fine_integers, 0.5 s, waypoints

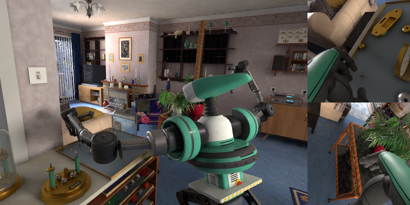R 381 -426 1157, 0 -1 -100, 100 -1 0, 96, tips 15 -12 123, 21 106 124, 4 106 125, -13 107 122, -28 104 102. L 564 555 880, -2 -14 -99, -99 12 0, 22, tips 17 -21 106, 17 -73 108, 6 -43 74, -10 -40 66, -22 -39 60. Base. Camera -447 641 1332, 85 -48 -22, -48 -87 4
38091,-42599,115652,22303,22021,-121,9600,1497,-1205,12306,2111,10565,12424,396,10633,12532,-1254,10668,12163,-2814,10436,10223,56388,55473,87979,20099,-22700,1421,2210,1676,-2096,10625,1664,-7306,10767,638,-4306,7371,-998,-3990,6570,-2164,-3880,5966,0,0,0

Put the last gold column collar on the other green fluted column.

38072,-42605,115654,22303,22024,-122,9600,1492,-1200,12307,2113,10562,12425,393,10631,12533,-1256,10666,12164,-2815,10434,10224,61720,43648,85300,12409,-27368,910,2224,1618,-2175,10577,1668,-7341,10763,638,-4360,7341,-1000,-3995,6585,-2095,-3953,5879,-22,-1,-1
